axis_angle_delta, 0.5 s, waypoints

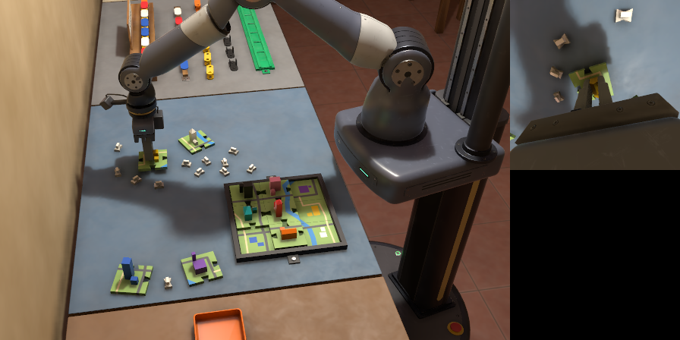R 597 -222 884, 0 0 -100, -24 -97 -1, 14. Base. Camera 753 916 1768, -27 -71 -64, -93 36 -1

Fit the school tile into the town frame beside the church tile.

position: -11.4 11.4 4.9; rotation: 0.00 0.01 -1.00 33.1; gripper: 0.0
base: 0.0 0.0 0.0
